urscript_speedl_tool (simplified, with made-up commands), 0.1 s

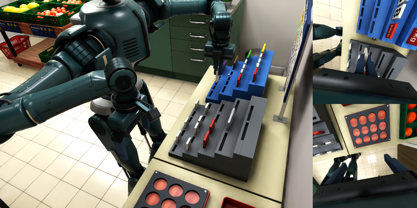R -104 473 437, 0 100 0, -45 0 -89, 110. L 206 537 847, -1 100 -1, 89 0 -46, 7. Base. Camera 756, -6 63 78, 100 10 0

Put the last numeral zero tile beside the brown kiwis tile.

right: speedl(in_tool([0.000, 0.000, 0.000, 0.00, 0.00, 0.00]), a=5)
right: rq_move(0)
left: speedl(in_tool([0.227, 0.017, 0.062, 0.00, 0.00, 0.00]), a=5)
left: rq_move(255)
set_base([0.000, 0.000, 0.00])
